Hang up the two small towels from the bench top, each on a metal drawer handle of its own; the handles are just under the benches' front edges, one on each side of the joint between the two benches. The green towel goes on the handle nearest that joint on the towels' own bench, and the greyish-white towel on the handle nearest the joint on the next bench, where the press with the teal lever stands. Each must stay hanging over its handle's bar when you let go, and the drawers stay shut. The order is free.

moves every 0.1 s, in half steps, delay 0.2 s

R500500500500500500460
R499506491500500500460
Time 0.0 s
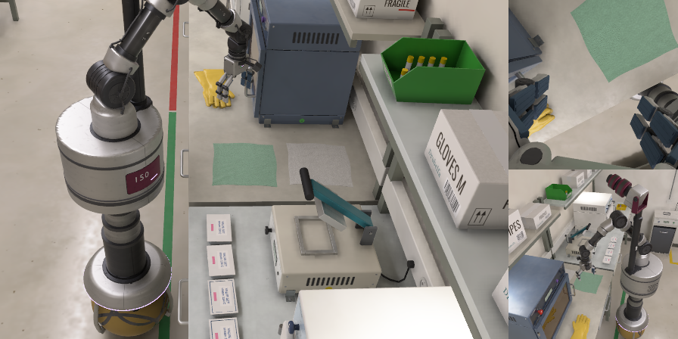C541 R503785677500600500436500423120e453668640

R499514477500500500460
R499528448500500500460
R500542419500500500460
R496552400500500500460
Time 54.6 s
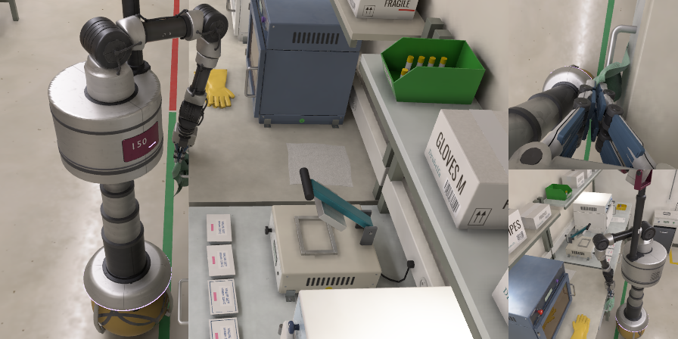C541 R453850659480597515598520500002e478707660

R466532506513492501500
R459540507514492500500
R461544506514492500500
R468548506512496500500
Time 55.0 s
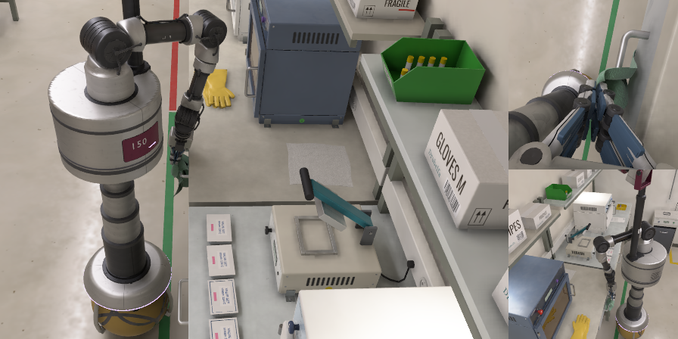C541 R448855660479596520598521506002e477712660

R477550505510498501500
R482554505507500500500
R486556504507500500500
R488556503506500498500
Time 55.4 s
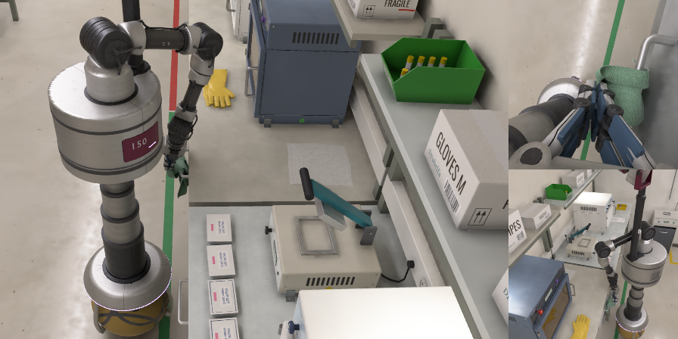C541 R442864661478594526597520510002e475724660

R488554503506500498500
R489542502
R495530503504500499500
R498516501
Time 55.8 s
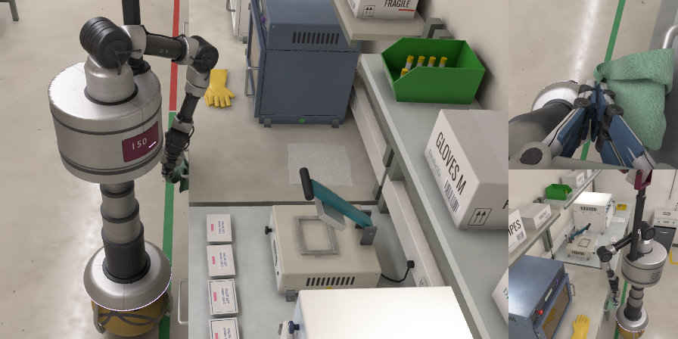C541 R439875662479593530598519511002e472735657

hold
R500500500
hold
hold
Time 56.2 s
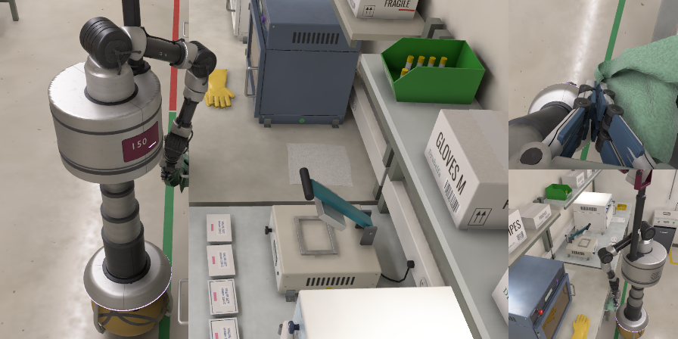C541 R439878662479592532598519511002e470739656

hold
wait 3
R500500500500500500529
hold
hold
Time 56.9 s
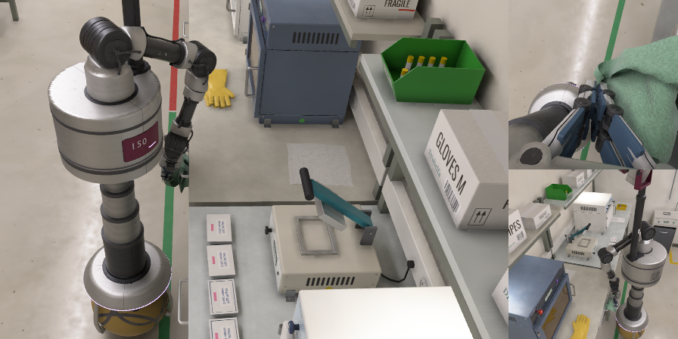C541 R439877662479593532598519511002e470739656

hold
hold
hold
hold
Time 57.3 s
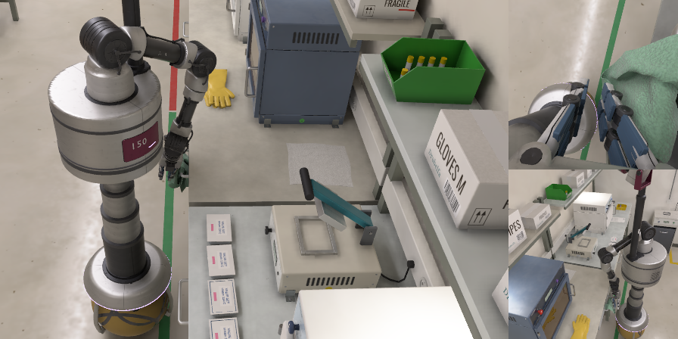C541 R439877662479593532598519511026e470739656

hold
hold
hold
hold
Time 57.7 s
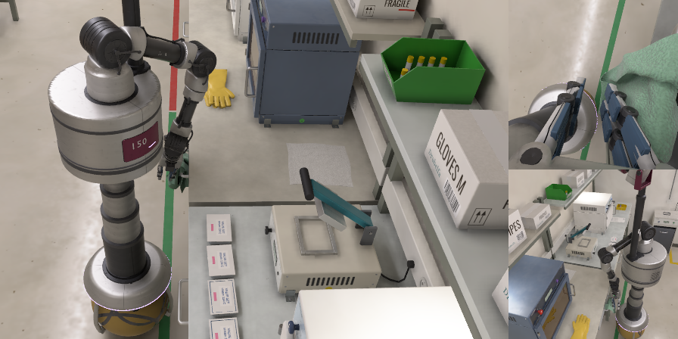C541 R439877662479593532598519511032e470739656

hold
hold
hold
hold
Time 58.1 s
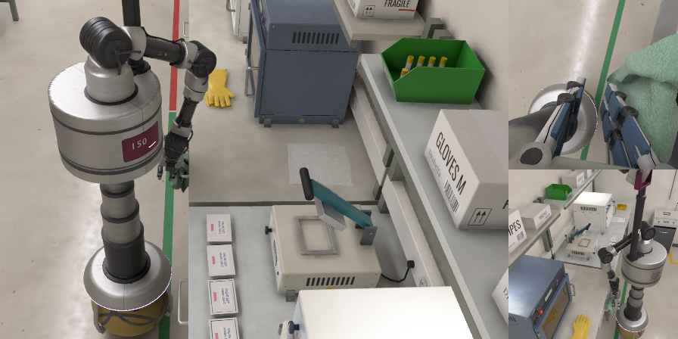C541 R439877662479593532598519511032e470739656

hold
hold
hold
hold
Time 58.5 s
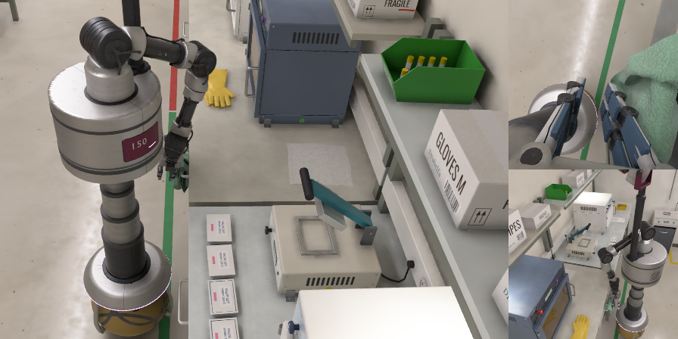C541 R439877662479593532598519511032e470739656

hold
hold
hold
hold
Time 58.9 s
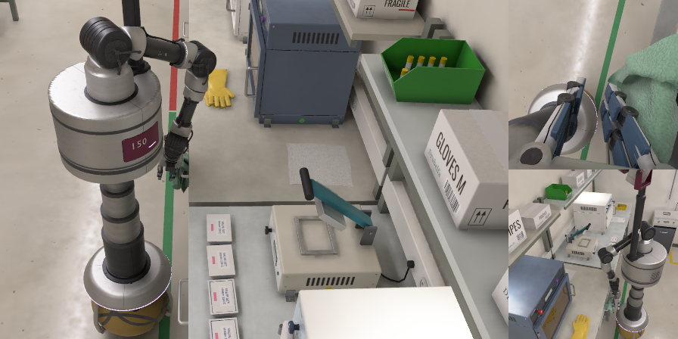C541 R439877662479593532598519511032e470739656

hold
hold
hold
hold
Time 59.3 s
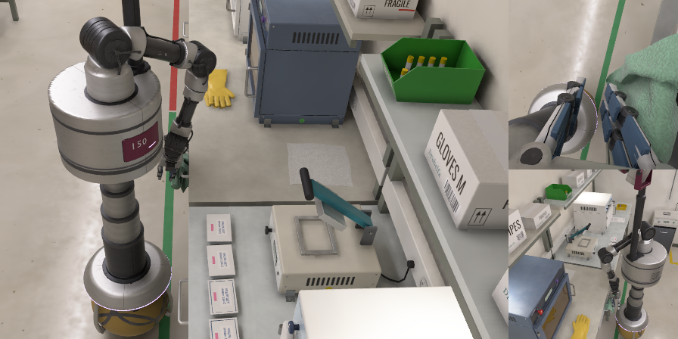C541 R439877662479593532598519511032e470739656

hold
R484494498497500507516
R471482495496498512500
R471452495494496516500
R482420495492496513500
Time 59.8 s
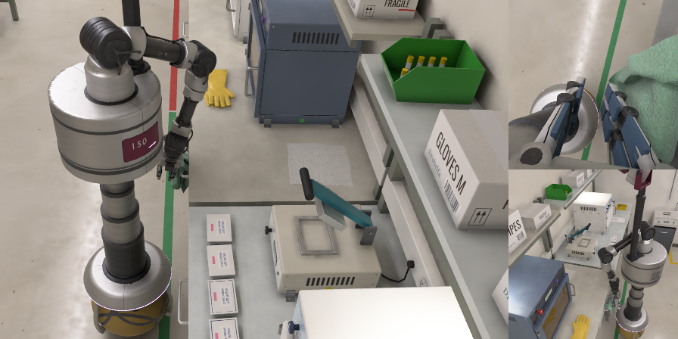C541 R437877662477592531597521511035e470739657

R503394498491498508500
R515382497491498504500
R523380499491500501500
R525380498490504499500
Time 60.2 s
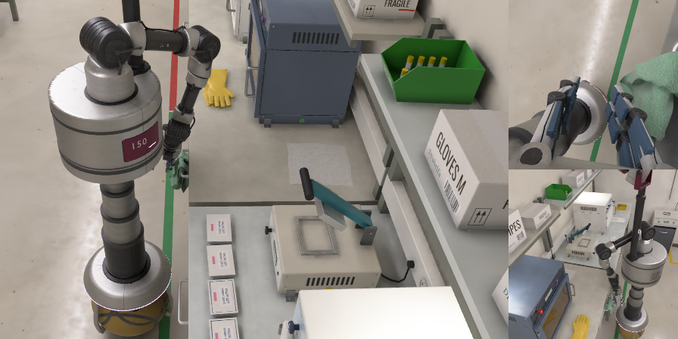C541 R435862661470592525595528511048e473727661

R530386495487514499500
R533394492483524499500
R536410489480532499500
R534424487480536499500
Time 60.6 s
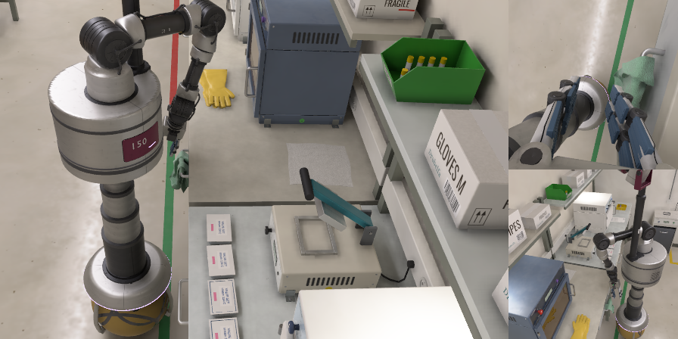C541 R440840661472594520596528504048e476703663

R534434487481538496500
R539436486481536493500
R552442485481534489500
R570450483478532485500
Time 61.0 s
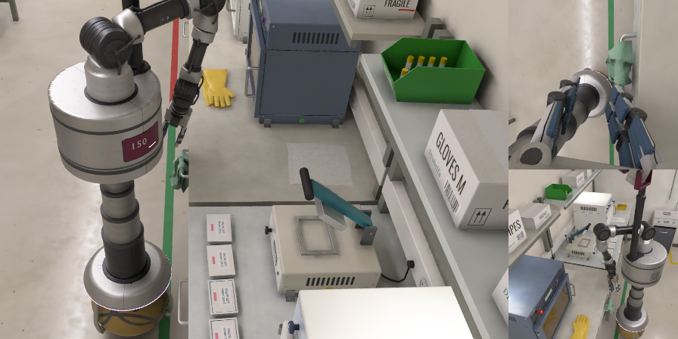C541 R447825659477596514594525479048e476685661

R581458481480532484500
R586464482480534484500
R585472480484536487500
R584478483486538490500
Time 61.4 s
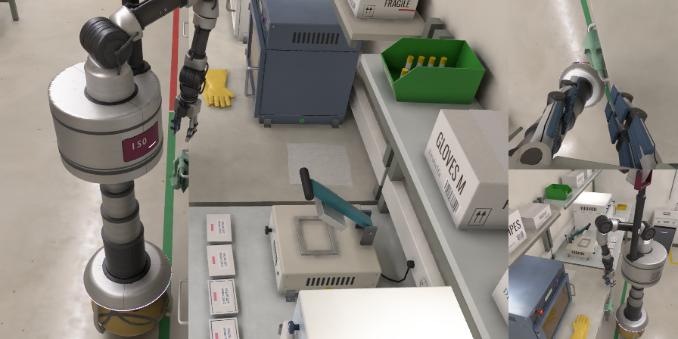C541 R460816655488599505589513456048e474671658

R583486481489538490500
R586490485492540491500
R587494483493540493500
R590496484495540492500
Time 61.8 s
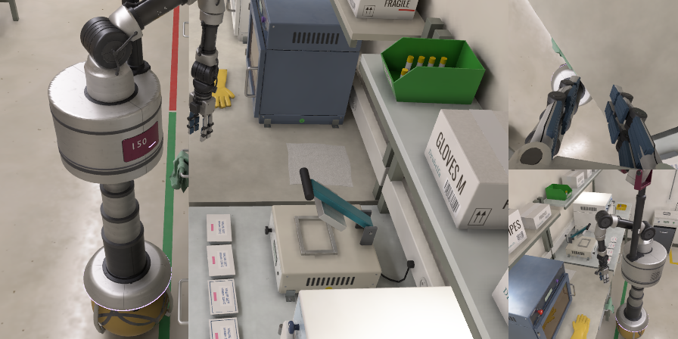C541 R475812651495600499576503435048e476666651

R593498482495540492500
R597498480495540489500
R597498480495540489500
R599498480497540488500
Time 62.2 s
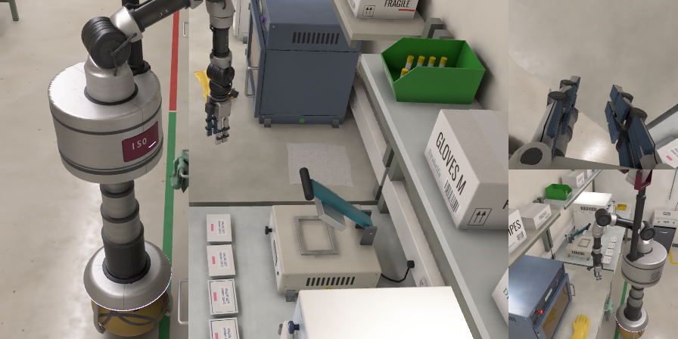C541 R491811647499600496556497417048e480666645

R599500480498540489500
R599500480498540487500
R599500480498540487500
R599500480498540487500
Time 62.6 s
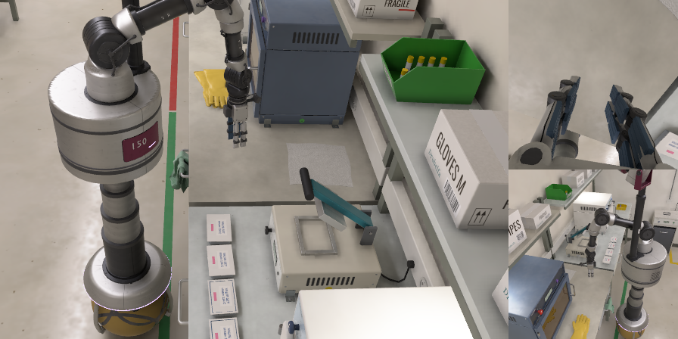C541 R510811643505600494532493405048e484668639

R599502480500540486500
R598506479500540486500
R597510480502538484500
R598512481502538484500
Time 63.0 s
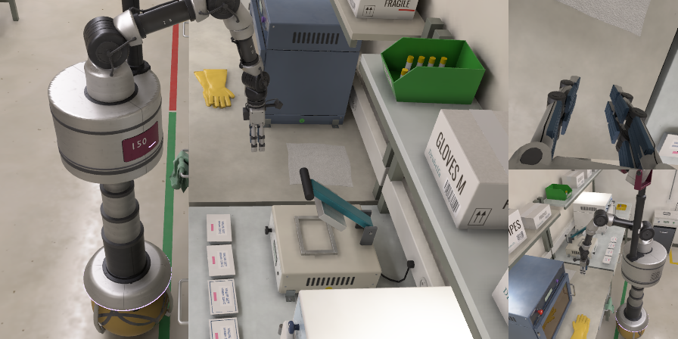C541 R529811639511599491505491401048e487673634

R597514480503538483500
R598516481503538483500
R595520481505536482500
R587520483505534482500
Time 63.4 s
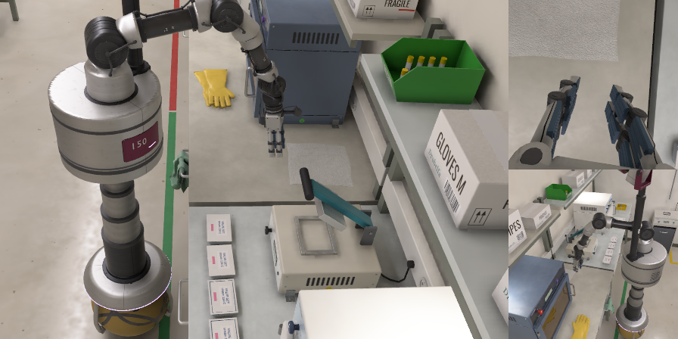C541 R547814635518598489479493403048e491682630

R569516486503526483500
R547510491502518489500
R524506496
R509502499501502497500
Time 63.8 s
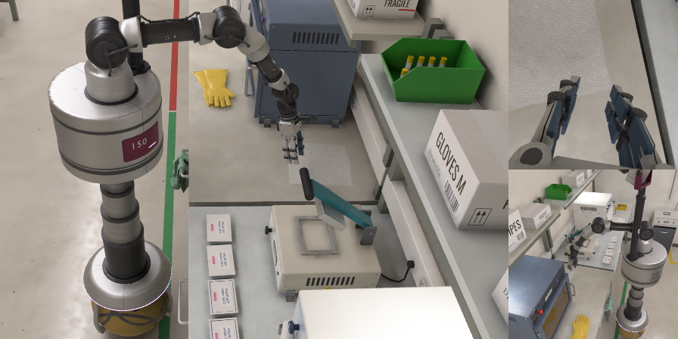C541 R562817632525596487459499409048e494693627

R500502500501500497500
R500500500
hold
hold
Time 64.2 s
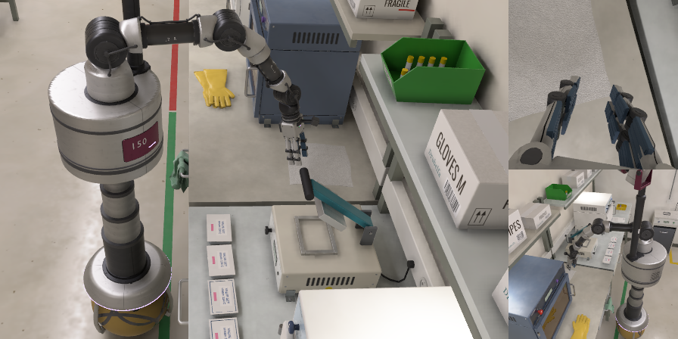C541 R564818632527596487456500410048e494695627

R504510499
R509522496
R515542490499498498500
R520554487
R519560485499498498500
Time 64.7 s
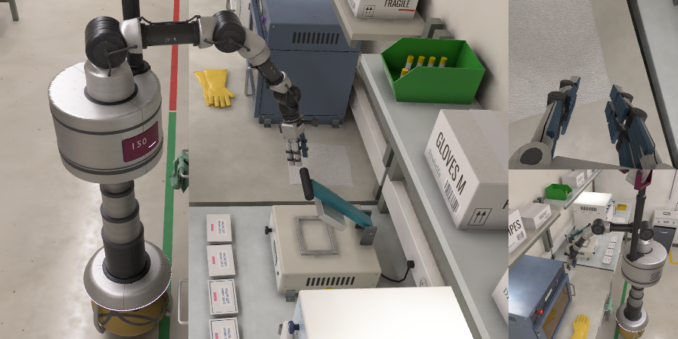C541 R565819631527595487457500410048e494697627

R518556488499498498500
R513548491
R507538496
R502528499
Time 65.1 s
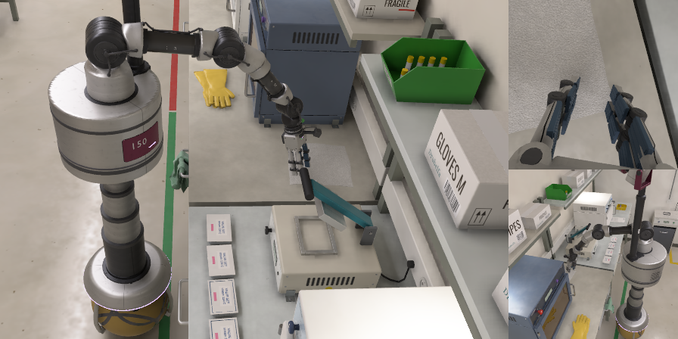C541 R569830629528595487458500409048e494711625

R500522500
R500514500
hold
hold
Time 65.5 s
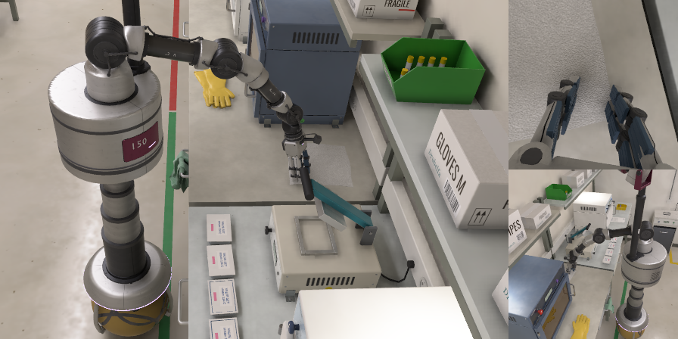C541 R570835629528595487458500409048e493718624

R497508499500500500490
R497508499500500500490
R499506498500500500490
R499508498498500501490
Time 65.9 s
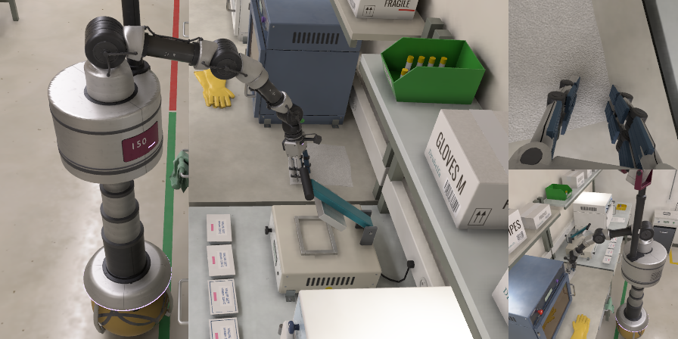C541 R570835629528595487458500409048e493718624

R499508498498500501490
R497508499500500500490
R497508499500500500490
R497508499498500501490
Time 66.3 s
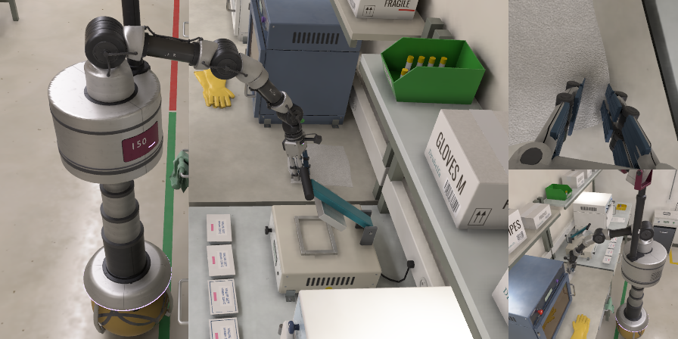C541 R570835629528595487458500409031e493718624

R497508499498500501490
R497506499498500501492
R496506498500500500494
hold
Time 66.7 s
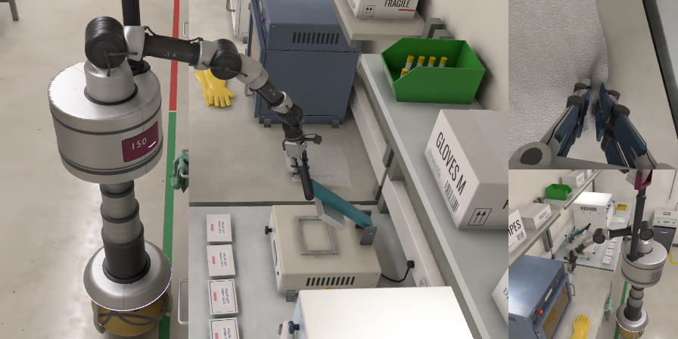C541 R570836629528595487458500409012e493719624

hold
R500504500498500501495
hold
hold
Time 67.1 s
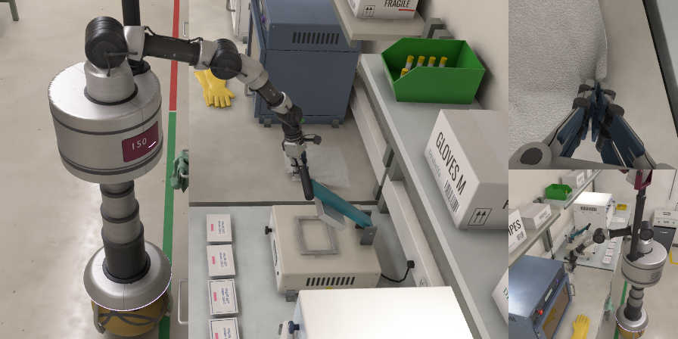C541 R569836628529595487458501409004e493718624

R497504499500500500500
hold
hold
hold
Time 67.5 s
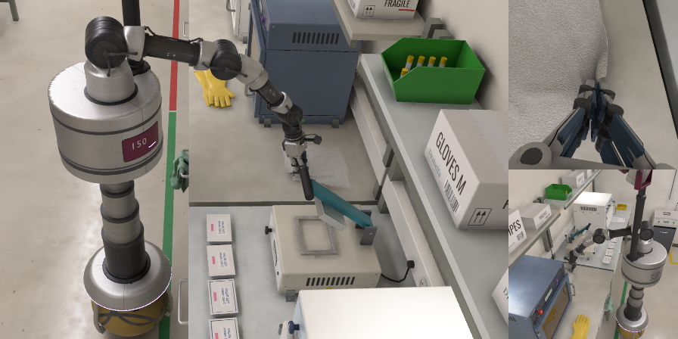C541 R570836628528595487458500409002e493719624

R496492501500502500500
R491478501501504502500
R488452503501508502500
R482428505502512503500
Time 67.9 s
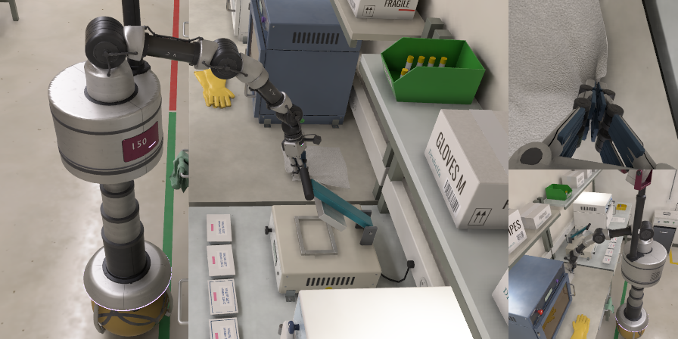C541 R569835628528595487458500409002e493718624

R476404506504516502500
R470388505505518504500
R465382501506520506500
R462382496504522507500
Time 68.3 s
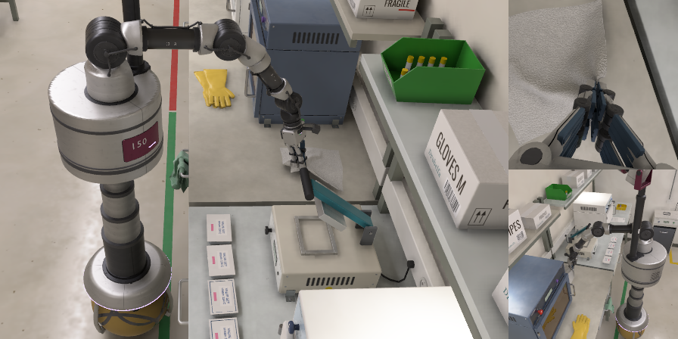C541 R566821629527595487451502413002e494702626

R456386488506524506500
R451390480506526506500
R444396465506526506500
R437402455507528507500
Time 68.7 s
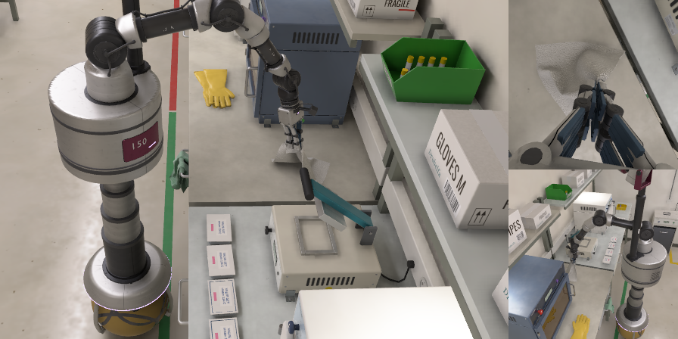C541 R558799629522597487439504421002e491678625

R431412445507528507500
R429418439507528507500
R425426432507528507500
R425432430506528506500
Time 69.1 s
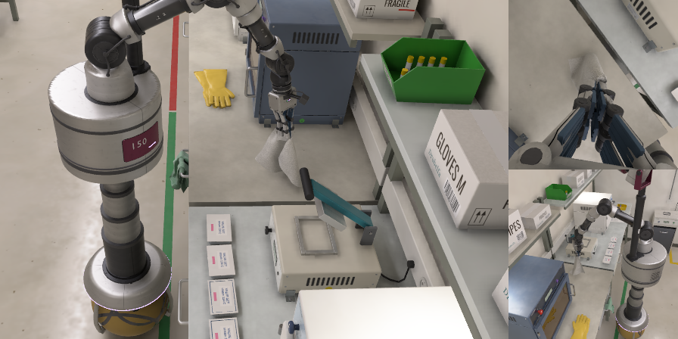C541 R546781620517598488426505433002e484658620

R422436424506528506500
R422440422506526506500
R422446417507524507500
R424454416504524507500
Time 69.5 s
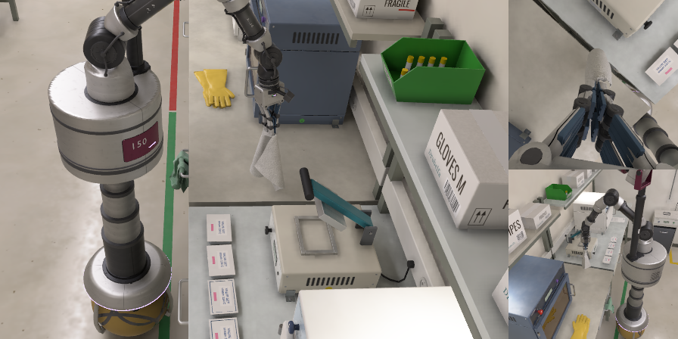C541 R532768607512599490415505447002e474642611

R423462412504522507500
R422468410503520505500
R423476405503518505500
R425482403503518505500
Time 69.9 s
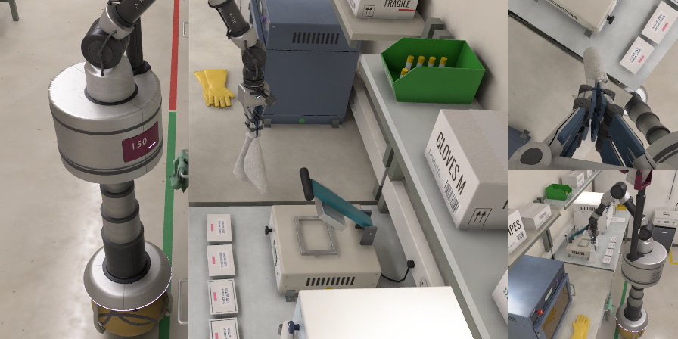C541 R518760591508599493408504460002e464632602

R425490401503516505500
R427496400502514503500
R427500400502512503500
R427500400502512503500
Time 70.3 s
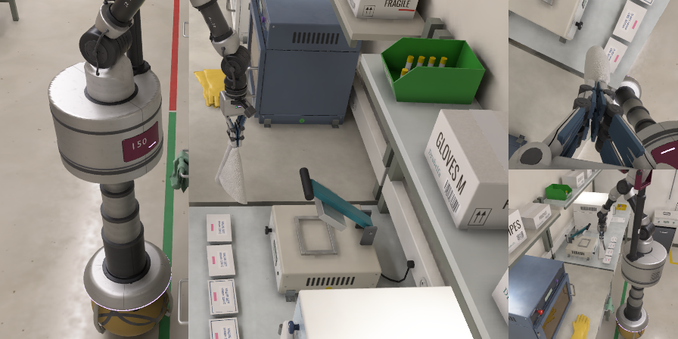C541 R503757573505600495405503470002e455627592

R427500400502514503500
R428500397501514502500
R429500398501512502500
R429500398502512503500
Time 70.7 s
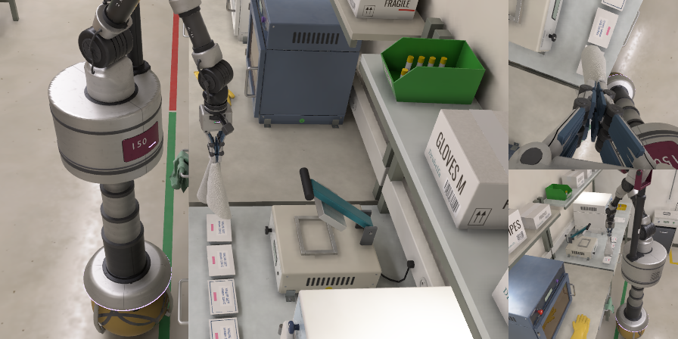C541 R489757554503600497402502479002e448625582

R429500398501512504500
R430502400501512504500
R435506401501510504500
R444512403502510503500
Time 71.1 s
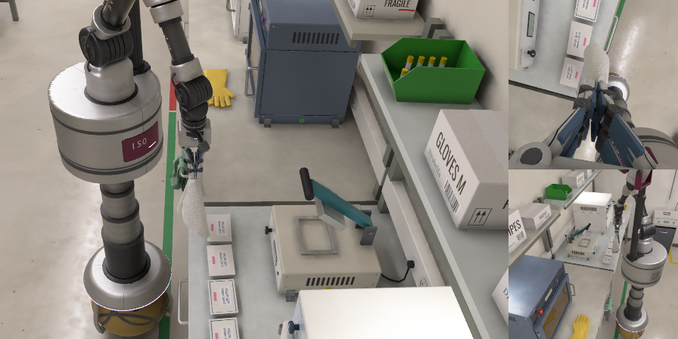C541 R476757536502600499401501486002e442626573

R455518405
R462524410498504501500
R470526414498502501500
R475530421
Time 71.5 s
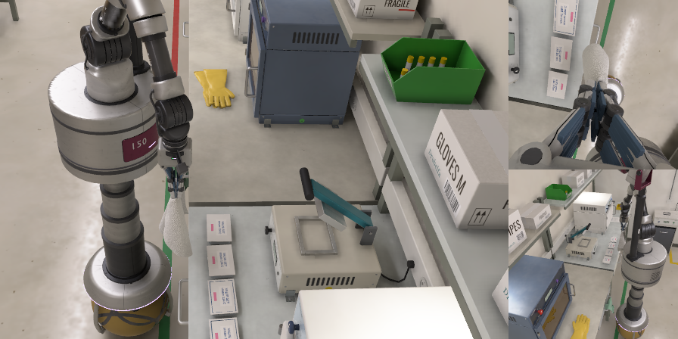C541 R465759518500600500400500492002e438630562

R482538428
R486546442
R495554463
R501556483
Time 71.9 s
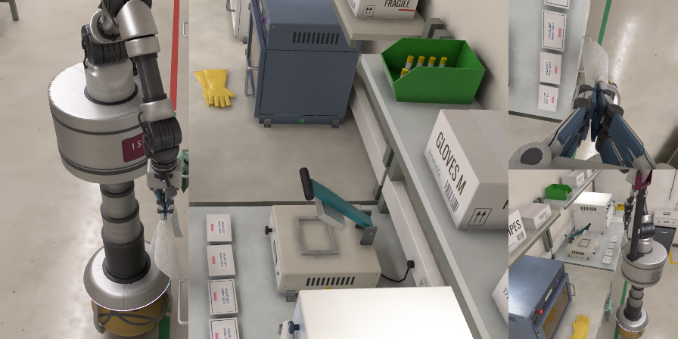C541 R461765503500600500400500492002e436637551

R504550495
R503538501
R503520501
hold
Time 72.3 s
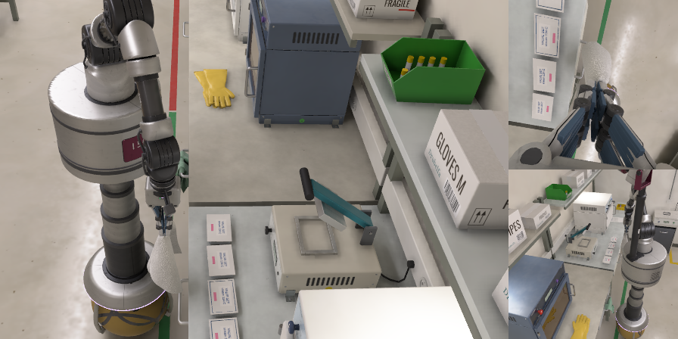C541 R460775500500600500400500492002e438645544

hold
hold
hold
hold
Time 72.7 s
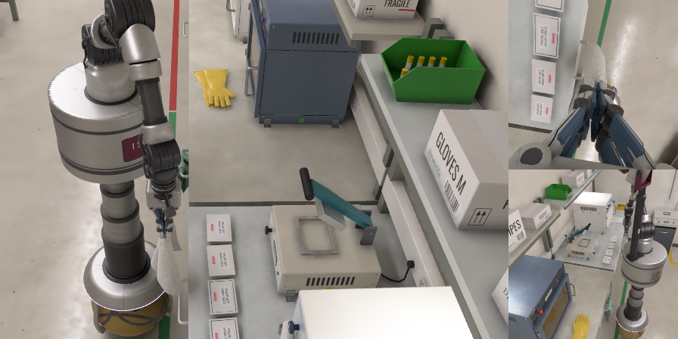C541 R461777500500600500400500492002e439646543

hold
hold
hold
hold
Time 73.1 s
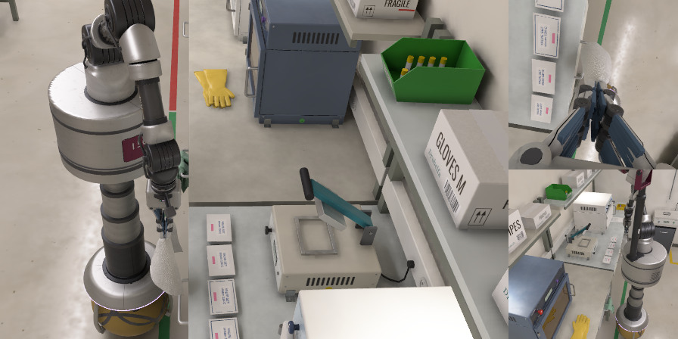C541 R461777500500600500400500492002e439646543

hold
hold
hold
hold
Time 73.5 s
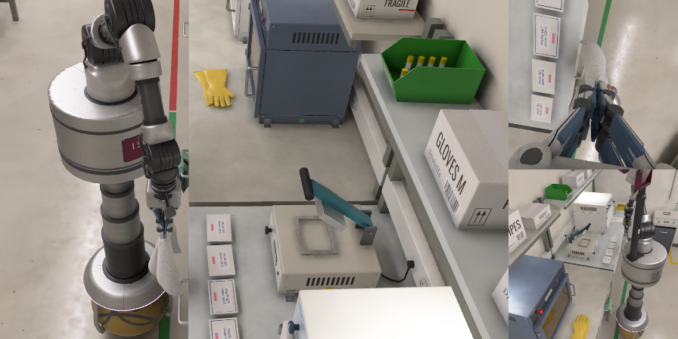C541 R461777500500600500400500492002e439646543

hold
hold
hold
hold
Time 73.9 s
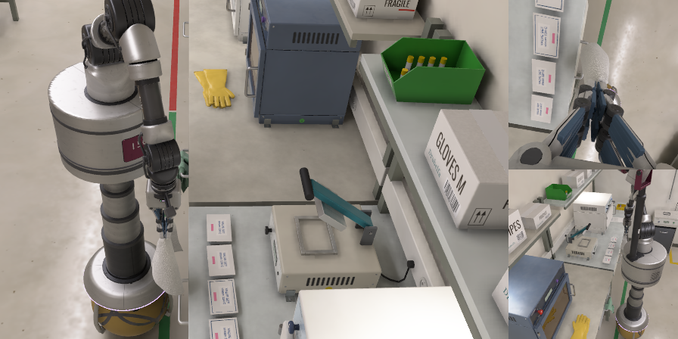C541 R461777500500600500400500492002e439646543

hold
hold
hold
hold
